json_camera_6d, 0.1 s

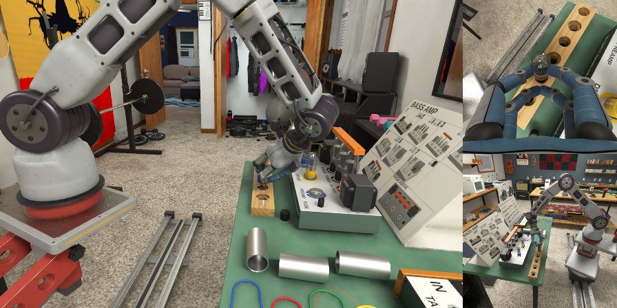R 101 56 774, -31 53 79, 89 -13 44, 20, tips 18 -17 147, 18 20 147, -18 5 142, -18 -5 142. Camera 391, 1 -94 -34
{"arm": {"position": [0.101, 0.056, 0.774], "rotation": [-0.338, -0.840, 0.425, 0.888, -0.134, 0.440], "gripper": 0.020, "thumb": [0.018, -0.017, 0.147], "index": [0.018, 0.020, 0.147], "middle": [-0.018, 0.005, 0.142], "ring": [-0.018, -0.005, 0.142]}}

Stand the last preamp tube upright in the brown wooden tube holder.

{"arm": {"position": [0.101, 0.062, 0.774], "rotation": [-0.302, -0.845, 0.441, 0.911, -0.118, 0.396], "gripper": 0.006, "thumb": [0.018, 0.005, 0.137], "index": [0.018, -0.011, 0.132], "middle": [-0.018, -0.012, 0.133], "ring": [-0.018, 0.012, 0.133]}}
